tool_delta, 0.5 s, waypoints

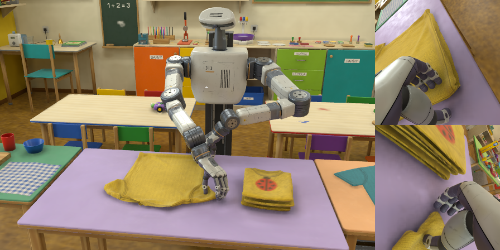R 92 736 1169, -13 97 -22, 84 -1 -54, 50, tips 15 14 125, 21 79 126, 4 80 125, -12 80 122, -28 82 109. L 71 736 1456, 0 100 0, 100 0 -2, 44, tips 15 -17 124, 21 -77 125, 4 -77 125, -13 -77 122, -27 -79 109. Camera 752, 0 37 93, 100 1 0

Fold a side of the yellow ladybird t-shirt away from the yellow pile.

R500500502500500500484t499509500i500492500m500491500r500491500l500489500 L500500501500500500485t500492500i500508500m500509500r500509500l500509500
